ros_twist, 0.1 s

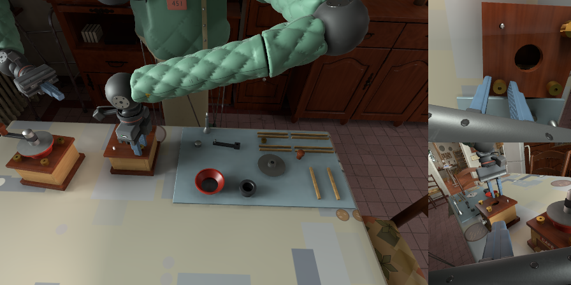R 324 -470 183, 70 68 -22, 70 -72 0, 0. L 540 -243 116, 0 0 -100, -89 46 0, 28. Base. Camera 1078 -175 716, -63 19 -75, 26 97 3

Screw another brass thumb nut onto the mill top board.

right_twist: {linear: {x: 0.000, y: 0.000, z: 0.000}, angular: {x: 0.00, y: 0.00, z: 0.00}}
right_gripper: {position: 0.000}
left_twist: {linear: {x: 0.000, y: 0.000, z: 0.000}, angular: {x: 0.01, y: 0.00, z: -0.16}}
left_gripper: {position: 0.028}
cmd_vel: {linear: {x: 0.000, y: 0.000}, angular: {z: 0.00}}
